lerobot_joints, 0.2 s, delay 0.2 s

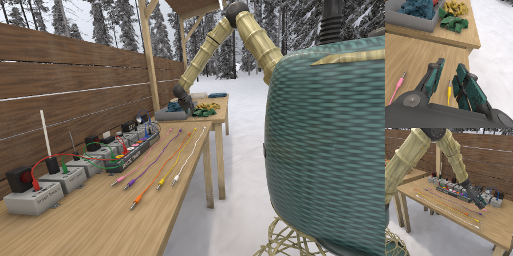R joints 156 29 -10 113 -95 -63 -42, 632 -654 151, 3 -78 -62, -100 1 -6, 30. Torso joints 494. Base. Camera 251 591 368, 28 -92 -26, -96 -26 -9
{"j1.pos": 155.7, "j2.pos": 28.7, "j3.pos": -10.3, "j4.pos": 113.4, "j5.pos": -95.2, "j6.pos": -63.0, "j7.pos": -42.2, "grip.pos": 26, "t1.pos": 493.8, "forward.pos": 0.0, "left.pos": 0.0, "turn_left.pos": 0.0}

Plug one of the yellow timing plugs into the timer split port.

{"j1.pos": 147.3, "j2.pos": 25.2, "j3.pos": -11.6, "j4.pos": 119.5, "j5.pos": -108.4, "j6.pos": -65.4, "j7.pos": -28.7, "grip.pos": 26, "t1.pos": 494.6, "forward.pos": -0.1, "left.pos": 0.0, "turn_left.pos": 0.0}
